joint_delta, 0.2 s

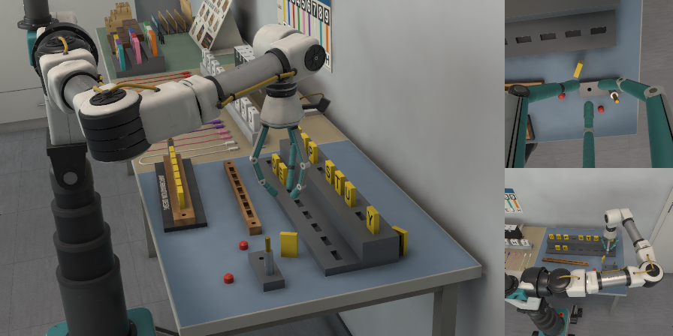R joints 96 84 -86 106 -88 97 -32, 423 -425 172, 0 0 -100, -59 -81 0, 31, tips 0 -22 200, 19 11 199, -19 11 199. Torso joints 327. Base. Camera 72 -1661 813, 20 89 -42, 97 -25 -6

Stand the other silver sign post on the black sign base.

R480513499432482482426501t500500500i499499500m501500500 B500500500
